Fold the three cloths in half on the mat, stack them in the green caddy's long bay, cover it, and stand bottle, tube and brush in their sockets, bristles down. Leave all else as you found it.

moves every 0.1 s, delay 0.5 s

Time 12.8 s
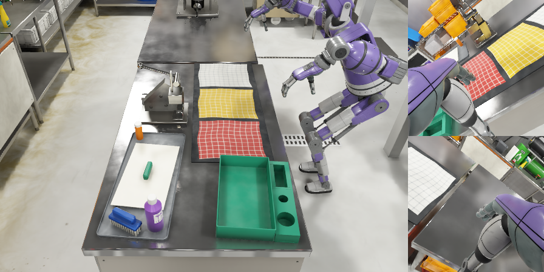C538 R574694745500600500400500500096t515488623i521606624m504606625r487607622e634679803 L594682556500600500600500500096t515512623i521394624m504394625r487393622e686661564

hold
L499501501
L496505504502500499500
L491512510504499499500e490510497
L485519519507499498500e484515496
L478524529509499497500e478519496
L472528540510499495500e470523496
L468527550510499495500
L464526563510500494500
Re500500501 L463523574508501494500e449519506
L465516581506502495500e446510511
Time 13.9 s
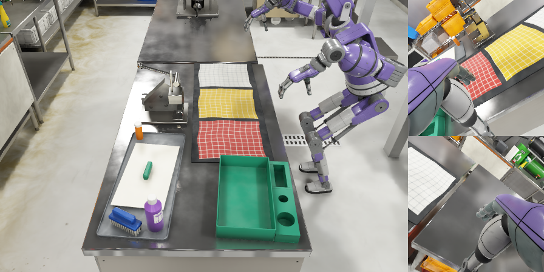C538 R574694745500600500400500500096t515488623i521606624m504606625r487607622e634679803 L590687562502600507600498501096t515512623i521394624m504394625r487393622e680667563

L468508591503502496500e442504517
L475504593500502497500e439498524
L481500592497502499500e441490529
L488496588494501501500e448482531
Re500500500 L495494581492501503500e453476535
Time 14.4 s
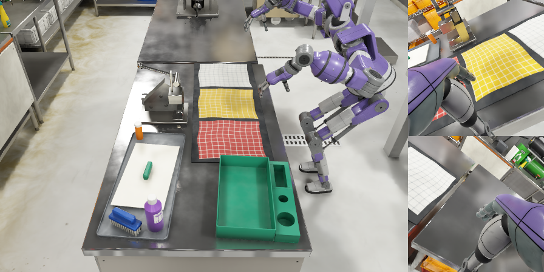C538 R574694745500600500400500500096t515488623i521606624m504606625r487607622e634679803 L572700593512596523599488500096t515512623i521394624m504394625r487393622e656676565

Re500501500 L500493573492500505500e460472537
L503494563492500506500e467470537
L505494552492500507500e475471534
L506496540492499508500e482474530
L506497531494499507500e487478526
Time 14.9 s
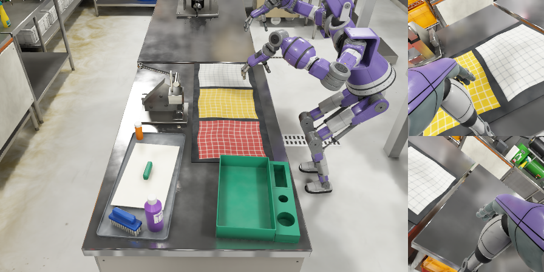C538 R574694745500600500400500500096t515488623i521606624m504606625r487607622e634678803 L561701639516597519599484497096t515512623i521394624m504394625r487393622e627670579

L504497522496500506500e492483519
L502499513497500504500e496489511
hold
L501500502
hold
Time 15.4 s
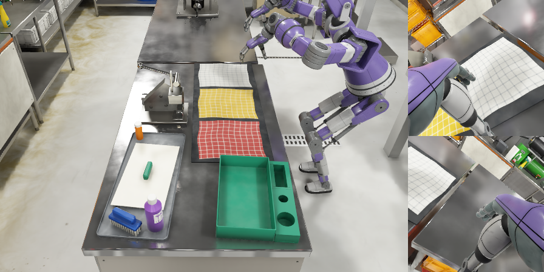C538 R574694745500600500400500500096t515488623i521606624m504606625r487607622e634679803 L563698668503600503600497500096t515512623i521394624m504394625r487393622e614656596

hold
R499502497 L500502500m500501500r500501500
R493511481t500506501i500494501m500494500r500494500 L500513499t500494501i500506501m500506500r500506500
R486522463t500511501i500489501m500488500r500488500 L500526499t500489501i500511501m500512500r500512500
R481528453t500511501i500488501m500488500r500488500 L499534499t500488501i500512501m500512500r500512500
R481528452t500512500i500488500m500488500r500488500 L499532500t500487500i500512500m500512500r500512500
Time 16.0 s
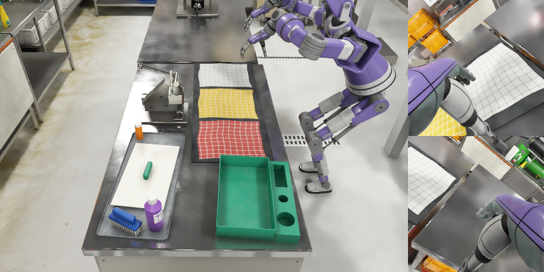C538 R574694745500600500400500500096t515488623i521606624m504606625r487607622e634679803 L563698671500600500600500500096t515512623i521394624m504394625r487393622e613653599

R482527453t500512500i500489500m500488500r500488500 L500520500t500488500i500511500m500512500r500512500
R484525457t500512500i500489500m500488500r500488500 L500506500t500488500i500511500m500512500r500512500
R490517471t500512500i500489500m500488500r500488500 Lt500488500i500511500m500512500r500512500
R496506489t500511500i500488500m500488500r500488500 Lt500489500i500512500m500512500r500512500
Rt500510500i500489500m500489500r500489500 Lt500490500i500511500m500511500r500511500
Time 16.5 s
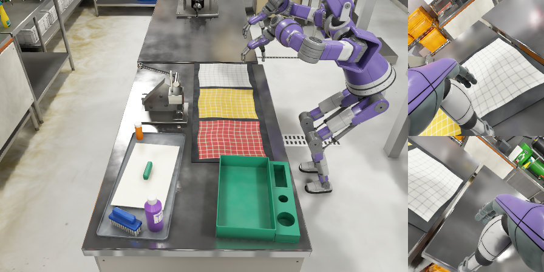C538 R568703730500600500400500500079t515499624i521593626m504594625r488594622e621684792 L563708671500600500600500500078t515500624i521407626m504406625r488406622e611660599

Rt500508500i500494500m500495500r500495500 Lt500493500i500506500m500505500r500505500
Rt500502500i500497500m500496500r500497500 L500500500t500497500i500503500m500503500r500503500
Rm500499500 Lt500501500i500502500
Rt500505499i500496499m500497499 Lt500495499i500505499m500503499 B504502500
Rt500502500i500499500m500499500 Lt500498500i500500499m500501500 B514507501
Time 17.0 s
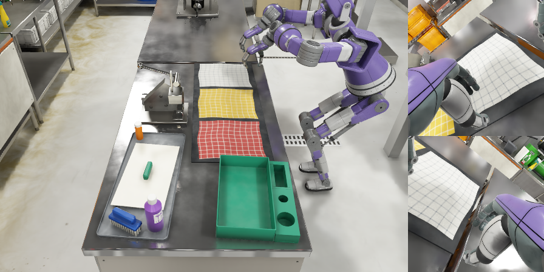C538 R563712715500600500400500500042t515518624i521574626m504575625r488575622e613688782 L563712671500600500600500500041t515482624i521426626m504426625r488426622e611661599

Rt500507499i500496499m500498500 Li500499500 B528515502
Rt500499500i500502500m500501500 B541521503
Ri500502500m500501500 B547524503
B545523503
B537519502
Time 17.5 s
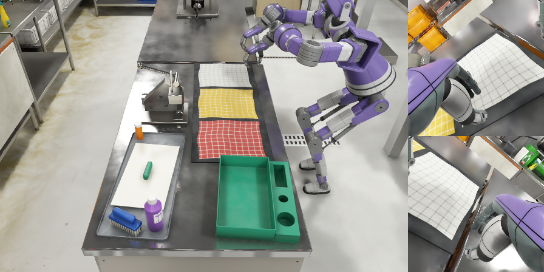C538 R562711715500600500400500500029t515524624i521568625m504569625r488570622e611688781 L563711671500600500600500500028t515475624i521433625m504431625r488430622e609661597

B525513501
hold
L503498502500500500500
hold
hold
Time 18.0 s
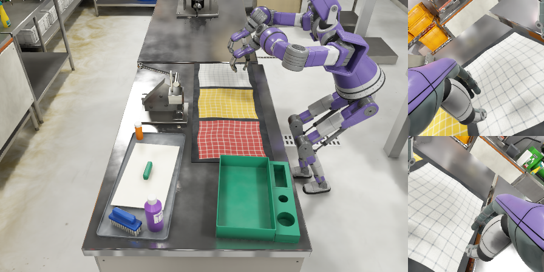C538 R540712703500600500400500499030t515524624i521569625m504569625r488570622e589688769 L541712658500600500600500501029t515475624i521431625m504431625r488430622e588661586

hold
L499501499
hold
hold
hold
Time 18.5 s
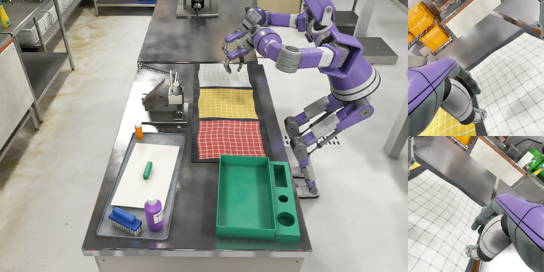C538 R537711701500600500400500499030t515524624i521569625m504569625r488570622e586688768 L538711657500600500600500501029t515475624i521431625m504431625r488430622e586661584

R493515500500500503500 L493515501500500503500
R487529501500499506500 L487529501500500507500
R485536502500499507500 L486536502500499507500
R488531501500499506500 L489531502500499506500
R493525500500500504500 L494525501e497512502
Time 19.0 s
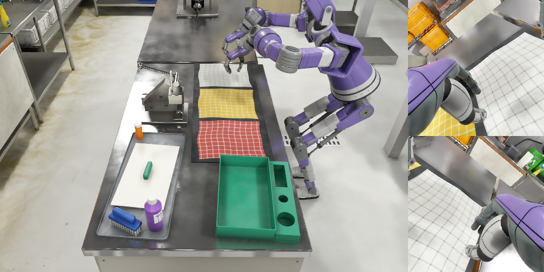C538 R537712700500600500400500499030t515524624i521569625m504569625r488570622e586688768 L537712656500600500600500501029t515475624i521431625m504431625r488430622e586661584

R497518500 L498518500500500502500e499506500
R499510500 L499510500
hold
hold
R495503501t500500501 L495503499
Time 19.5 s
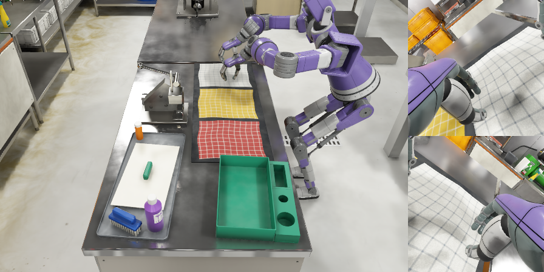C538 R531725701491600500400491498030t515524624i521569625m504569625r488570622e589695770 L531726657491600500600509502029t515475624i521431625m504431625r488430622e584669586

R491503501 L491503499
R488504500 L488504500t501499500
R487505500 L486504500
R485505501t500508499 L485505499t501492499
R485505501500500500500t501513498 L485505499500500500500t502489499
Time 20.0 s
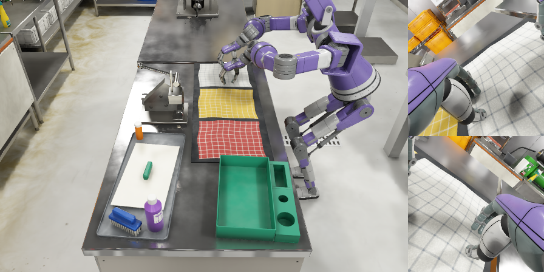C538 R530728701490600500401490498030t515524624i521569625m504569625r488570622e590696770 L531728657490599500599510502029t514476624i521431625m504431625r488430622e583670586

R487505501500500496500t501516498 L487504499500500496500t502487498
R490504501500500492500t501517498 L490503499500500492500t502485498
R493503500500500494500t501515498 L494502499500500494500t502487498
R497501500 L498501500500500498500t501491499
L500500500t500501500m500499500
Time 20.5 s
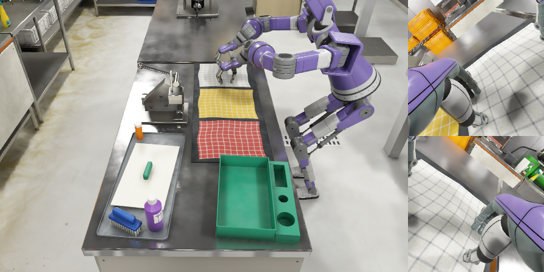C538 R525728700491600500400491498040t514514625i521569625m504569625r488570622e588696767 L526728657491600500600509502039t514485625i521431625m504431625r488430622e582670588

Rt501502499 Lt499505501
Rt500499500 Lt499506501m500499500
Rt500501501i500497500m500497500r500496500 Lt499500501i500503500m500503500r500503500
Rt499500501i500496500m500495500r500495500 Lt499497500i500505500m500504500r500505500
Ri500496500r500495500 Lt500496500i500505500m500505500r500505500
